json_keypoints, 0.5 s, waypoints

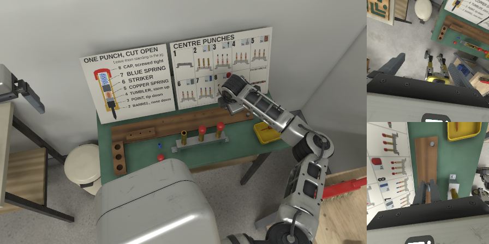R 548 -339 147, 20 -16 -97, -98 -10 -19, 12. L 472 254 540, 0 0 -100, 0 -100 0, 110. Base. Camera 102 -10 1024, 44 -14 -89, -31 -95 0
{"right": {"points": [523.6, -320.8, 263.3, 563.3, -337.8, 150.2, 532.0, -341.1, 144.2]}, "left": {"points": [472.3, 254.2, 660.0, 472.3, 189.2, 540.0, 472.2, 319.2, 540.0]}, "base": [0.0, 0.0, 0.000]}

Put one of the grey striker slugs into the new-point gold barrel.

{"right": {"points": [483.7, -261.7, 302.9, 543.8, -286.3, 201.1, 519.3, -297.9, 193.3]}, "left": {"points": [472.9, 253.9, 660.1, 473.1, 188.9, 540.0, 472.9, 318.9, 540.1]}}
